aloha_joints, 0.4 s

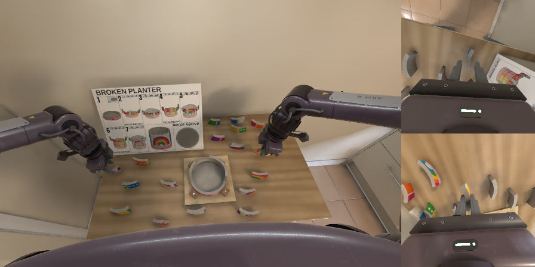R joints 92 58 -119 104 -62 -4 -123, 437 -288 88, 1 3 -100, -98 22 0, 10. L joints 88 62 -118 99 -61 -6 45, 434 337 64, 0 1 -100, 99 16 0, 30. Torso joints 822. Base. Camera 128 -6 702, 57 -4 -82, -8 -100 0
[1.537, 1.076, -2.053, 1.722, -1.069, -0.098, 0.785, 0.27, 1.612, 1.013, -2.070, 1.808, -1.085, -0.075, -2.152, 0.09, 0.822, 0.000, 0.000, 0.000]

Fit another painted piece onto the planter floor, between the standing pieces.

[1.540, 1.077, -2.052, 1.723, -1.073, -0.097, 0.786, 0.27, 1.592, 0.884, -1.931, 1.833, -1.213, -0.076, -1.347, 0.00, 0.821, 0.000, 0.000, 0.000]
